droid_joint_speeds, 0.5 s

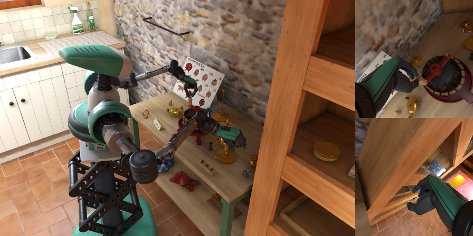R joints 92 81 -79 119 34 -74 74, 555 -399 1060, 36 -21 -91, 79 -45 42, 18, tips 15 24 124, 15 70 126, 6 43 74, -10 40 66, -21 39 60. L joints 57 48 -36 109 46 -90 38, 557 231 994, -1 1 -100, -100 -1 0, 6, tips 16 -38 123, 23 -59 124, 6 -59 124, -10 -41 66, -21 -39 59. Torso joints 245. Base. Camera -2 -1305 1889, 25 80 -55, 95 -30 -1

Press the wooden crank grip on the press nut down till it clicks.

[0.00, 0.00, 0.00, 0.00, 0.00, 0.00, 0.00, 0.81, 0.000, 0.000, 0.000, 0.000, 0.000, 0.000, 0.000, 0.000, 0.000, 0.000, 0.000, 0.000, 0.000, 0.000, 0.000, -0.02, 0.01, 0.00, 0.01, -0.01, 0.02, 0.00, 1.00, 0.000, -0.009, -0.001, 0.000, 0.008, -0.002, 0.000, 0.009, 0.000, -0.001, 0.000, 0.000, 0.000, 0.000, 0.000, 0.000, 0.000, 0.000, 0.000]
